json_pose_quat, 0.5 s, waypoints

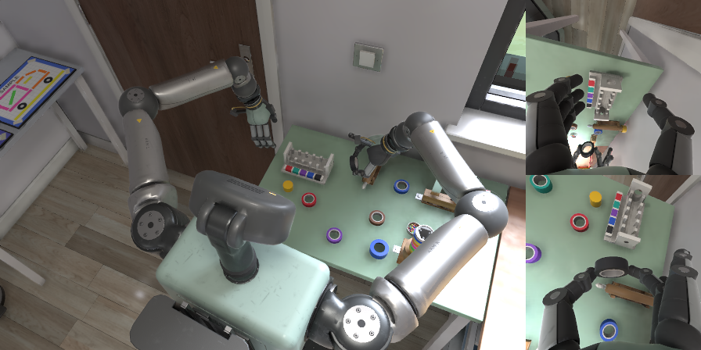R 624 -26 139, -4 56 -83, 90 38 21, 43, tips 0 -33 145, 23 89 140, 0 28 146, -23 78 145. L 616 280 147, 13 -22 -97, 96 25 7, 89, tips 0 55 145, 23 -52 147, 0 -52 147, -23 -52 147. Base. Camera -163 -256 1250, 45 35 -82, 49 -87 -10
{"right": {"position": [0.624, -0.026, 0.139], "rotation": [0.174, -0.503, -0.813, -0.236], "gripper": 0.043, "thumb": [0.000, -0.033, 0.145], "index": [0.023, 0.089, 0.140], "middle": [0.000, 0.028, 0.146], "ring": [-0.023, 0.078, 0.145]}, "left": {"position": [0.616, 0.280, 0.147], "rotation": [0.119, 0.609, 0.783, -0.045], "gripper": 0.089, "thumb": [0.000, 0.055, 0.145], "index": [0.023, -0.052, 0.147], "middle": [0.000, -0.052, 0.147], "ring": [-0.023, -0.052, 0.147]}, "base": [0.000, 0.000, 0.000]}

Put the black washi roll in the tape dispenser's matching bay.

{"right": {"position": [0.647, 0.089, 0.110], "rotation": [0.317, -0.613, -0.659, -0.299], "gripper": 0.029, "thumb": [0.000, -0.019, 0.142], "middle": [0.000, 0.010, 0.141]}, "left": {"position": [0.615, 0.351, 0.149], "rotation": [0.158, 0.581, 0.795, -0.065]}}
